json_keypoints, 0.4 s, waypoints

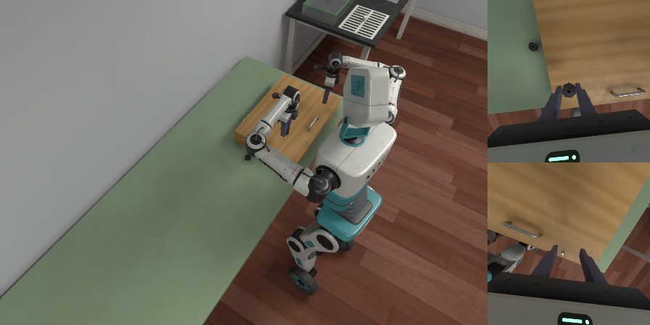R 413 -387 177, 0 0 -100, 41 -91 0, 56. L 414 -34 195, 1 0 -100, 18 -98 0, 34. Base. Camera -254 994 1621, 39 -43 -81, -73 -68 0
{"right": {"points": [412.9, -386.5, 297.0, 397.1, -352.1, 177.0, 428.4, -421.1, 177.0]}, "left": {"points": [412.8, -33.8, 315.3, 418.4, -60.6, 195.3, 408.9, -7.3, 195.2]}, "base": [0.0, 0.0, 0.000]}

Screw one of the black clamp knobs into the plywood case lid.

{"right": {"points": [412.9, -386.5, 296.8, 397.2, -352.0, 176.8, 428.5, -421.0, 176.8]}, "left": {"points": [327.6, -109.5, 311.7, 329.7, -120.1, 191.8, 326.1, -100.3, 191.7]}}
